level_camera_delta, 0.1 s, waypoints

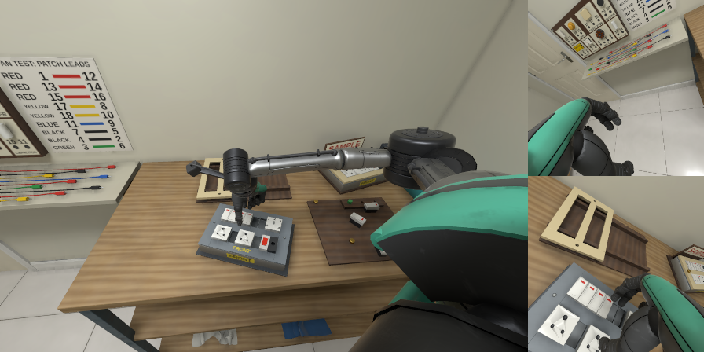R -44 445 384, -4 99 -14, 23 15 96, 54, tips 15 12 124, 23 82 125, 6 81 125, -10 40 66, -21 39 60. L -648 251 -71, 1 100 0, 58 0 -81, 55, tips 15 -12 124, 24 -81 126, 6 -82 125, -10 -40 66, -21 -39 60. Base. Head -35 37. Camera 564, 2 63 78, 100 -3 0

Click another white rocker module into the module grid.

R500485500500500500499t500500500i501501500m500500500r500501499l501500499 L500484500500500500501t500501500m500499500r500500500l500500500 B500501500
